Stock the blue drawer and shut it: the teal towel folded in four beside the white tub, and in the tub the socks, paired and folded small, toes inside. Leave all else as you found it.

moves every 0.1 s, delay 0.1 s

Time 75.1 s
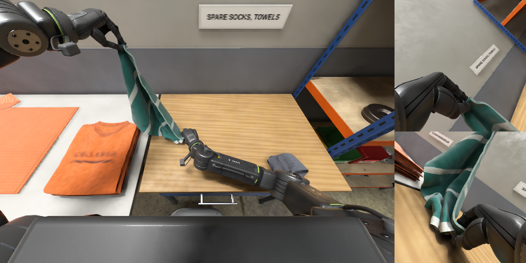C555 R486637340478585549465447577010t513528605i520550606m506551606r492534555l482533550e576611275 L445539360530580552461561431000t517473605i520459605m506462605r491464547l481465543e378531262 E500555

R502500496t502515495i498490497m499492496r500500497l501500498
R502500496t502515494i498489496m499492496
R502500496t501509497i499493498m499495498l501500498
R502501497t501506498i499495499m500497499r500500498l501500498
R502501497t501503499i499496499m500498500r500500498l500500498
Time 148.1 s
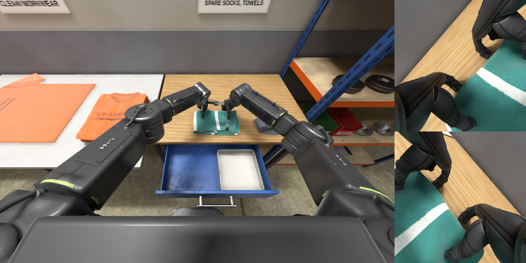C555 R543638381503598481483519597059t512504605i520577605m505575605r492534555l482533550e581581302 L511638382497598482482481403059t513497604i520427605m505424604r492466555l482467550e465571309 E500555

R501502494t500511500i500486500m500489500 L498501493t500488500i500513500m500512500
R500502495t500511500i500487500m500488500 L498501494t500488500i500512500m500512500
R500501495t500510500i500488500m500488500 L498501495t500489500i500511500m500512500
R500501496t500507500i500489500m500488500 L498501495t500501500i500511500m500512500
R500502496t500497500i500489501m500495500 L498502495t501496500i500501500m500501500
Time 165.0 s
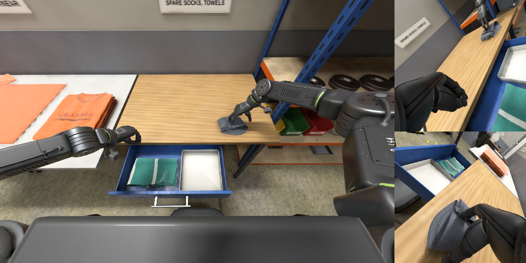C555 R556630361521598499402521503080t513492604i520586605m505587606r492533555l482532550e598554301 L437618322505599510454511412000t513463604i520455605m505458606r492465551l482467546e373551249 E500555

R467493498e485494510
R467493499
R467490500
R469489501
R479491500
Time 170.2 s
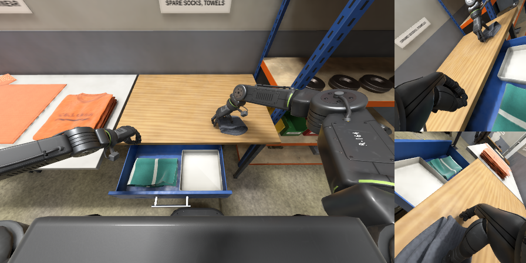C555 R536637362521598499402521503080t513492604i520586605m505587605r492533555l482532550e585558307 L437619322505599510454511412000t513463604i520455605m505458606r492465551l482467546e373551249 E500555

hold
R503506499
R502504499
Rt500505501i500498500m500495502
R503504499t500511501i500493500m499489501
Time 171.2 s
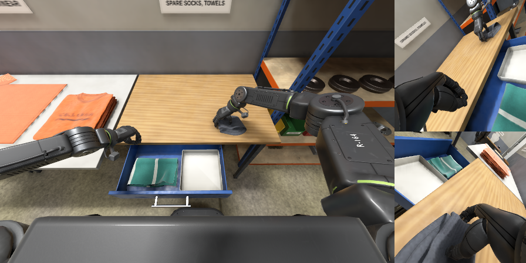C555 R537638362520598500402520503056t513507605i520580605m505571605r492533555l482532550e586560307 L437619323505599510454511412000t513463604i520455605m505458606r492465551l482467546e373552249 E500555

R505502498t500512500i500487500m500488500
R505502499t500510500i500489500m500488500
R504501499t500510500i500488500m500488500
R504501499t500511500i500488500m500495500
R504501499t500502500i500490500m500497500
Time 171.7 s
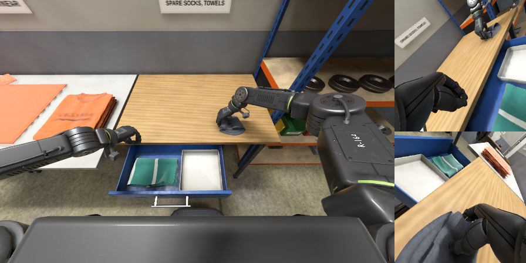C555 R539639362521598500402521503030t512516605i520562605m505555606r492533555l482532550e586560307 L437619322505599510454511412000t513463604i520455605m505458606r492465551l482467546e373552249 E500555

R504501499t501512497i499495499m500493498
R504502499t502521493i499493497m500487495r500500498l500500498
R504502499t503527491i498491496m499486494
R504502498r500500497l501500498
R504502498l501501498
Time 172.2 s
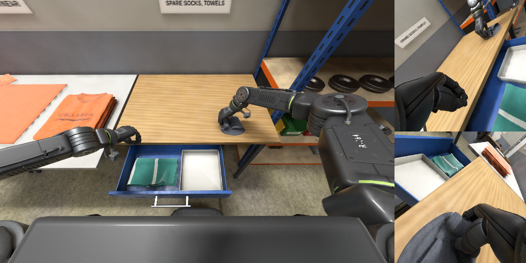C555 R540639362522598500402522503012t513524604i519549604m505547605r492533554l482533548e587560307 L437619323505599510454511412000t513463604i520455605m505458606r492465551l482467546e373552249 E500555

R504502498r500500498
R504503499t503522492r500500498l500500498
R504503499m501489495r500500498l500500498
R505502499r500500498
R506502499i500493498m500488495r500501498l500500498
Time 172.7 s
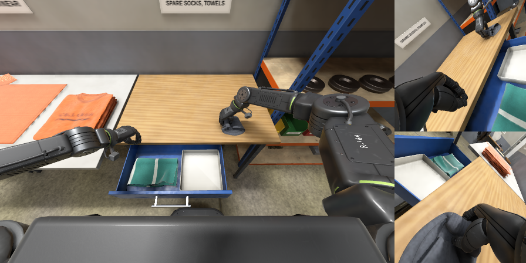C555 R541639362522598500402522503010t512526604i519549604m504547605r492533551l482533546e588560306 L437619323505599510454511412000t513463604i520455605m505458606r492465551l482467546e373552249 E500555

R506503498l500501498
R506503498t502522492m498487494
Rr500501499
R506502498l500501499
R506503499i498492498
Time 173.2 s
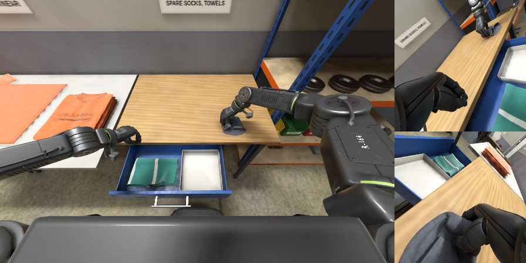C555 R543639362521598500402521503009t513526604i520549604m506548606r492534549l482534543e589560306 L437619323505599510454511412000t513463604i520455605m505458606r492465551l482467546e373552249 E500555

R506503499r499501499
R505503499i499492497
R505503498t502522492m499486494
R505503498i499492497r500501499
hold
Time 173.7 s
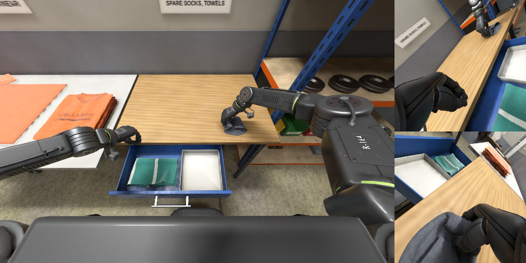C555 R544639362522598500402522503009t513526604i520549604m507548606r491535547l482535542e590560306 L437619323505599510454511412000t513463604i520455605m505458606r492465551l482467546e373552249 E500555

Rt502523491i498492497
hold
Rm496486493
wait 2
R503493498500500502500
R504485497500500505500
R505473494500501509500
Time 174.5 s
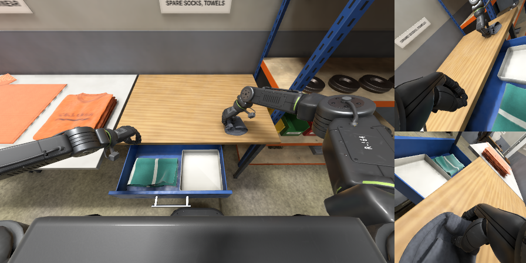C555 R545638362521598500402521503009t513526604i519548604m508547606r491536547l482535542e590560305 L437619322505599510454511412000t513463604i520455605m505458606r492465551l482467546e373552249 E500555

R503462489500500511500t502524491
R499455483500500513500
R494453476500500515500e530484480
R489455468500500516500
R486459461500500515500
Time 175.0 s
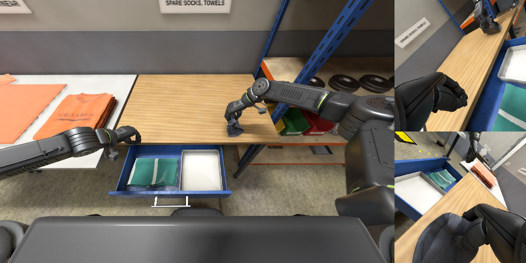C555 R543621356503600501400503504009t513526604i519548604m508547606r491536547l482535542e601555299 L437618322505599510454511412000t513463604i520455605m505458606r492465551l482467546e373551249 E500555

R483469454500500514500
R481480448499500512500
R480494443499500509500e522498475
R481505440499500506500i499492497
R482516442499500504500m496485493
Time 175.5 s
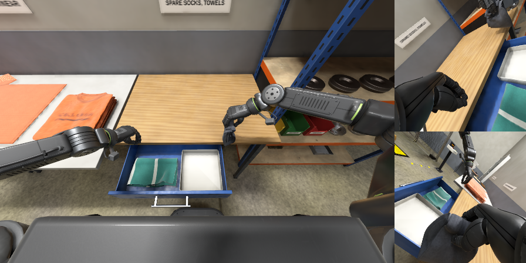C555 R536611338487599501401487504009t513526604i519548604m508547606r491536547l482535542e613551287 L437618322505599510454511412000t513463604i520455605m505458606r492465551l482467546e373551249 E500555

R483524446499499503500
R486532455
R489539465
R491545476500500499500e493515507
R492549484e487517513
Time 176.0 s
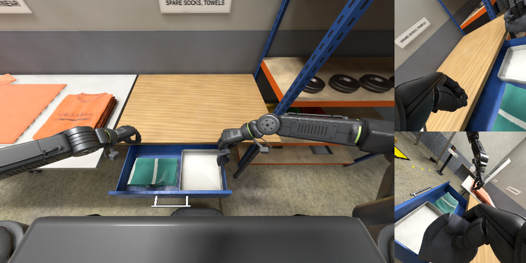C555 R529624316484599501401484503009t513526604i520548604m507548607r491536547l482535542e617555282 L437618323505599510454511412000t513463604i520455605m505458606r492465551l482467546e373551249 E500555

R489549490500500497500
R486547493500500497500
R480542495500500496500
R475538497500500495500
R471534498500500494500
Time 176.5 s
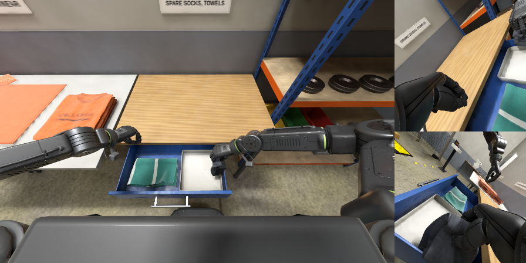C555 R523645312488599500401488503009t513526604i520548604m507547607r491536547l482535542e609563289 L437619323505599510454511412000t513463604i520455605m505458606r492465551l482467546e373552249 E500555

R468532499500500494500e464522523
R467530499500500494500e466526517
R468529499501500494500
R470527500501501493500
R472525500501501493500
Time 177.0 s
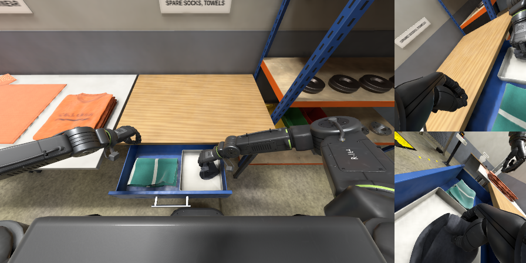C555 R510659312498600499400498503009t513526604i520548604m507547607r491536547l482535542e594572299 L437619322505599510454511412000t513463604i520455605m505458606r492465551l482467546e373552249 E500555

R475522500501501492500
R479519499501500492500
R487512499t503524491
Ri498492497
R499501499
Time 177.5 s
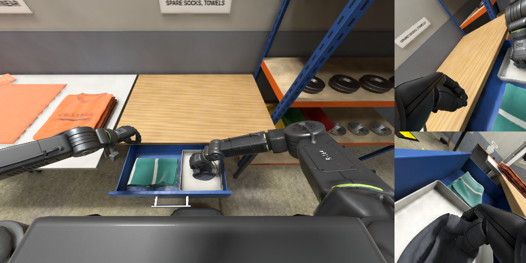C555 R501668312508600500400508503009t513526604i520548604m507547607r491536547l482535542e582581302 L437619322505599510454511412000t513463604i520455605m505458606r492465551l482467546e373552249 E500555

hold
Rt502525490
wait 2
Rt502520493i500495498m498489494r500500501l500500501
Rt501507497i501504500m499502497r500499503l500499503
Rt500493500i501513501m499513499r500499505l501498506
Rt500490500i500514501m500515499r500499505l500499504
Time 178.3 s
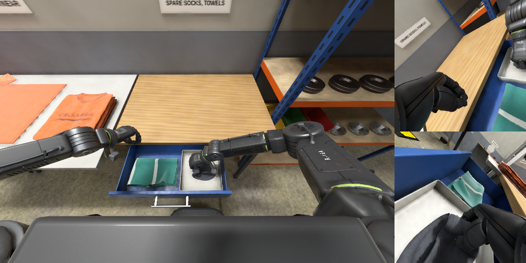C555 R501668312508600500400508503009t512526605i519548604m506547607r491536547l482535543e581581302 L437619322505599510454511412000t513463604i520455605m505458606r492465551l482467546e373552249 E500555

Rt500489500i500512500m499513499
Rt500493500i500505500m500507499l500500501
Rt500498500i500501500m500501500r500500502l500500501
Ri500499500
Rl500500501
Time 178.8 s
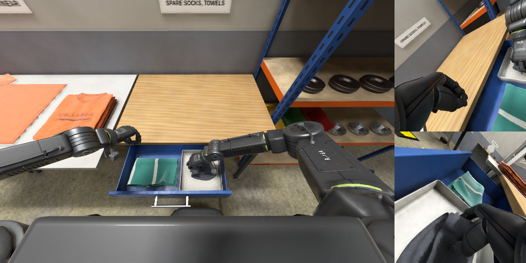C555 R501668312508600500400508503036t512515604i520564605m505564605r492535553l482533548e581581302 L437619322505599510454511412000t513463604i520455605m505458606r492465551l482467546e373552249 E500555

Ri500499500r500500501
Rl501500501
Rr500499501
R495495499
R488489499l500500501
R485479499
R488471499500501500500t500499500i500501500m500501500
R495464500500504500500t500493500i500507500m500507500
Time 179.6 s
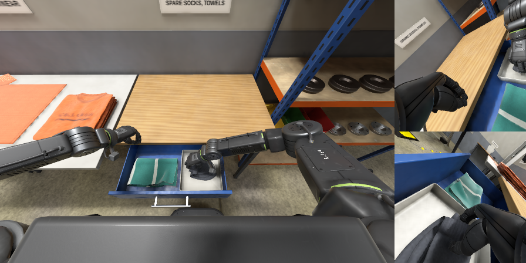C555 R497665312508600500400508503034t513516604i520563605m505563605r492534555l482533550e579580303 L437619322505599510454511412000t513463604i520455605m505458606r492465551l482467546e373552249 E500555

R502459500500507501500t500492500i500508500m500508500
R509455501500512502500m500506500e524483497
R515453501501517503500e531485491
R521452502501523504500e536489485
R526453502501527505500e539492479
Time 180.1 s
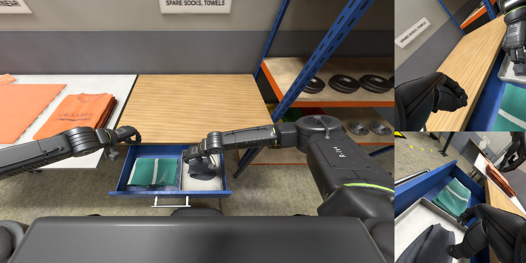C555 R498647313506600500402506516049t512508604i520570605m505570605r492534555l482533550e587574302 L437619322505599510454511412000t513463604i520455605m505458606r492465551l482467546e373552249 E500555

R530456503502531505500t500495500i500505500m500505500
R534461504502532504500
R537467505502533504500
R540472505502533503500
R541476505503533503500
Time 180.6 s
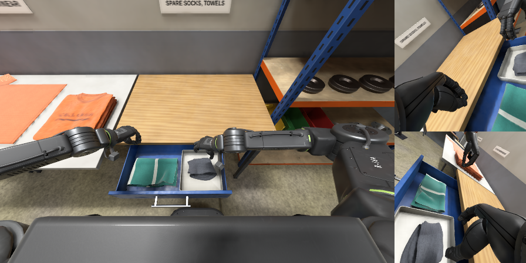C555 R510629315500600501418499557058t512504604i520575605m505575605r492534555l482533550e603572292 L437619323505599510454511412000t513463604i520455605m505458606r492465551l482467546e373552249 E500555

R542478505503533502500
R538481505503530502500
R531485504502524502500
R520491502501516501500
hold
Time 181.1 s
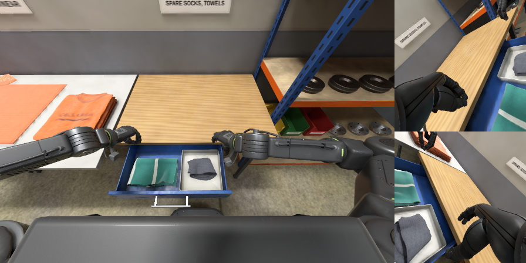C555 R526620318497600506451494587059t512503604i520575605m505575605r492534555l482533550e614570281 L437619323505599510454511412000t513463604i520455605m505458606r492465551l482467546e373552249 E500555

R504499500
hold
R501499499
hold
B500501500
B500509500
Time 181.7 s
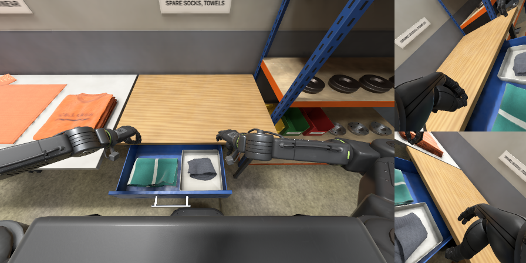C555 R529619318497600506458493590059t512503604i520575605m505575605r492534555l482533550e615570280 L437619323505599510454511412000t513463604i520455605m505458606r492465551l482467546e373552249 E500555

B500521500
B500533500
R494499499 B500543500
B500551500
B500556500
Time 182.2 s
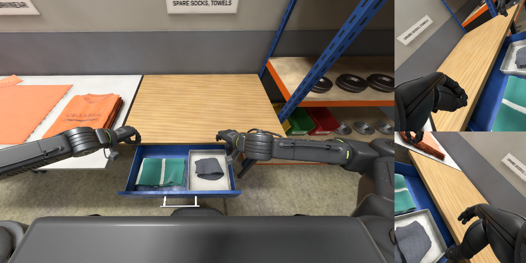C555 R528619318497600506458493590059t512503604i520575605m505575605r492534555l482533550e610570280 L436618323504599510454510412000t513463604i520455605m505458606r492465551l482467546e369552249 E500555

B500558500
B500557500
B500553500
B500546500
B500537500
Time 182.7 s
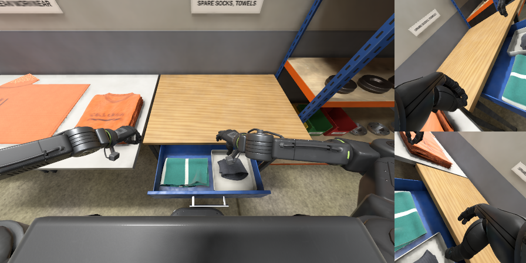C555 R529619318497600506458494590059t512503604i520575605m505575605r492534555l482533550e615570280 L437619323505599510454511412000t513463604i520455605m505458606r492465551l482467546e374552249 E500555

B500526500
B500514500
hold
hold
hold
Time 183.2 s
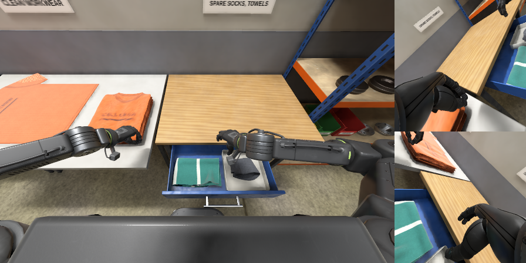C555 R530619318497600506458494590059t512503604i520575605m505575605r492534555l482533550e616570279 L438619323505599510454511412000t513463604i520455605m505458606r492465551l482467546e374552249 E500555

hold
hold
hold
hold
hold
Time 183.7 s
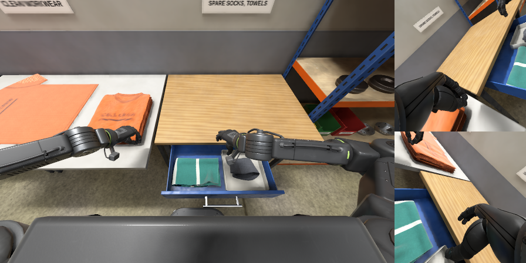C555 R529619318497600506458494590059t512503604i520575605m505575605r492534555l482533550e615570280 L437619323505599510454511412000t513463604i520455605m505458606r492465551l482467546e373552249 E500555

R499503499500502500500t500501500i500499500m500499500 L511503497499499500500t500496499i499501500m500502499
R495506498499504500500 L523506495498497501500t500506501i501493502m501493501r500500501l500500501
R491511497498506499500 L540511493498494501500t499522501i501480501m501478501r500500502
R489515497498508499500 L552515491497492501500t500529500i501473500m501470499l500500503
R487518497498509499500 L560517490497491501500t500527499i499479499m500476499r500500502
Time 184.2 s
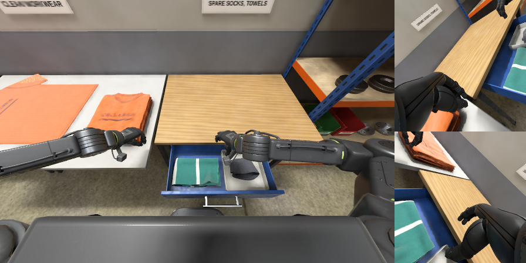C555 R527620318498600505461495592058t512504604i520575605m505575605r492534555l482533550e613572281 L443621321504600508457508410007t513469605i521448606m506450607r492465552l482467547e374554255 E500555

R486519496498510499500 L563517489496491502500i499487499m499486499
R486520495497510499500e478518513 L562518489496491502500r500500502l500500501e541534563
R487522496497510499500e478507518 L559520490496492502500e547534558
R488527497497509499500e479503519 L551526492496492501500e548534546
R490533499497509499500e480505516 L543533493496492501500r500501501e545535534
